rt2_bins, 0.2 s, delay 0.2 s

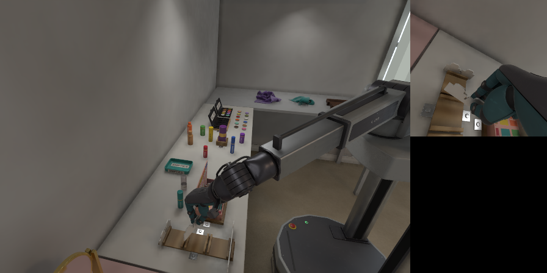R 700 424 855, 1 1 -100, 91 -40 1, 0, tips 15 40 122, 23 54 121, 6 54 123, -8 29 64, -17 31 57. Base. Camera 602 887 1391, 15 -88 -46, -98 -18 2

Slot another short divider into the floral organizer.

0 116 111 131 129 128 99 255 128 128 128 128 128 128 128 128 128 128 128 128 128 128 128 128 128 128
